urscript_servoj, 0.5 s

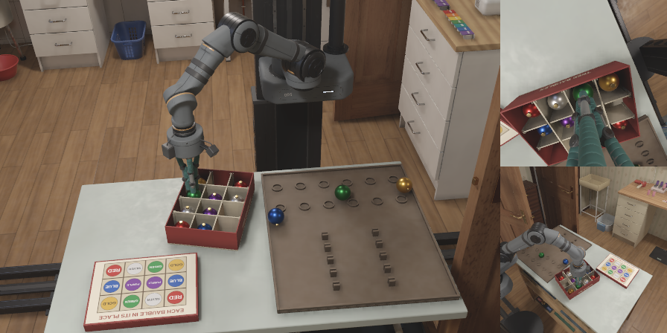R joints -6 62 47 84 -15 57 10, 457 -343 77, 0 0 -100, -99 -15 0, 9. Torso joints 774. Base. Camera 1796 -217 1164, -79 3 -61, 7 100 -4
servoj([-0.1032, 1.0850, 0.8265, 1.4657, -0.2628, 0.9959, 0.1719])
rq_move(237)
set_torso([0.774])
set_base([0.000, 0.000, 0.0000])

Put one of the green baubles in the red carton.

servoj([-0.1101, 1.0944, 0.8511, 1.4695, -0.2515, 0.9587, 0.1805])
rq_move(239)
